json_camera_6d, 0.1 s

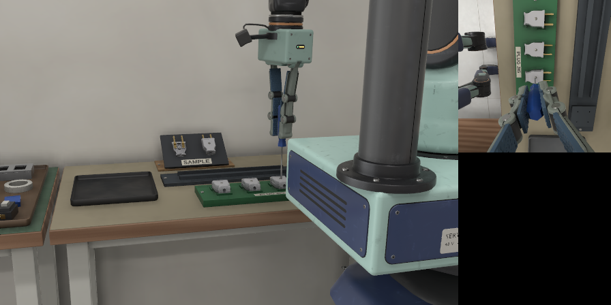R 100 -51 977, -2 97 24, -49 -22 84, 16. Base. Camera 1179, 1 -97 -25
{"arm": {"position": [0.100, -0.051, 0.977], "rotation": [-0.870, 0.105, -0.482, -0.493, -0.222, 0.841], "gripper": 0.016}, "base": [0.000, 0.000, 0.000]}

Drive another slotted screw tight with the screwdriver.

{"arm": {"position": [0.099, -0.050, 0.980], "rotation": [-0.866, 0.107, -0.489, -0.500, -0.221, 0.837], "gripper": 0.000}, "base": [0.000, 0.000, 0.000]}
